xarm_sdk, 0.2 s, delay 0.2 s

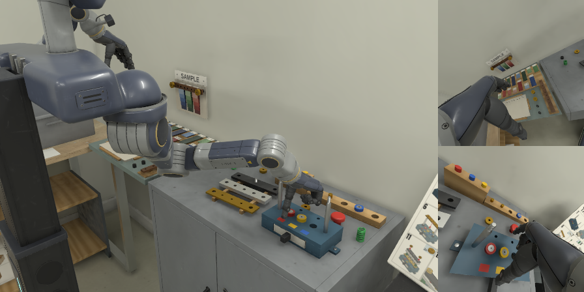R 484 -344 984, 1 -2 -100, 97 -24 2, 71, tips 15 -12 123, 15 105 123, 6 43 76, -10 40 66, -21 39 60. L 323 331 1303, 0 -1 -100, -97 -26 0, 96, tips 15 12 123, 21 -106 124, 4 -106 125, -13 -107 122, -28 -104 102. Base. Camera -254 -840 1555, 60 69 -40, 74 -67 -2
right.set_servo_cartesian([484.4, -344.3, 984.5, 178.9, 1.0, 75.9])
right.set_gripper_position(630)
right.move_thumb(14.8, -11.9, 123.0)
right.move_index(14.9, 105.0, 123.4)
right.move_middle(6.4, 43.4, 75.6)
right.move_ring(-9.6, 40.4, 65.7)
right.move_little(-21.0, 39.2, 59.9)
left.set_servo_cartesian([322.5, 330.8, 1302.6, 179.8, -0.4, -74.8])
left.set_gripper_position(850)
left.move_thumb(15.0, 12.0, 123.1)
left.move_index(21.1, -105.7, 124.2)
left.move_middle(4.0, -106.2, 125.3)
left.move_ring(-12.5, -106.9, 121.5)
left.move_little(-28.1, -104.4, 102.2)
base.move(0.0, 0.0, 0.0)

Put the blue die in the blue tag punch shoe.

right.set_gripper_position(638)
right.move_thumb(14.8, -12.2, 123.0)
right.move_index(15.4, 105.9, 123.5)
right.move_middle(6.4, 43.5, 74.3)
right.move_ring(-9.6, 40.3, 64.9)
right.move_little(-20.8, 39.2, 60.1)
left.set_servo_cartesian([322.7, 330.7, 1302.6, 179.8, -0.4, -74.8])
base.move(0.0, -0.1, 0.0)
